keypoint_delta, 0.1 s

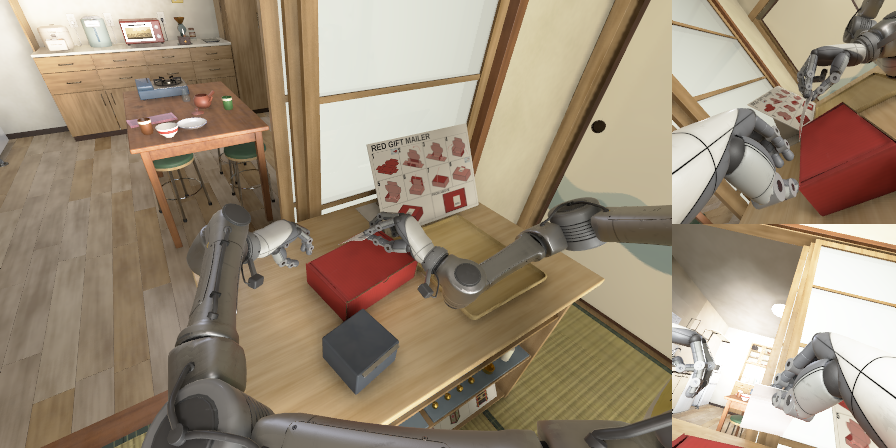R 93 488 608, -74 44 51, -16 -85 50, 0, tips 17 44 134, 27 54 135, 7 58 134, -11 46 60. L -79 529 571, 32 88 35, -59 47 -66, 24, tips 15 -31 134, 26 -71 136, 7 -70 135, -11 -43 71. Base. Camera 667, 1 60 80, 100 -1 0

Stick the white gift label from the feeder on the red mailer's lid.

R498520502500499500501499500t496511497i497493498m499496498r500499500 L500500500503497502497502496t500500500m500500500r500500500 B500500500
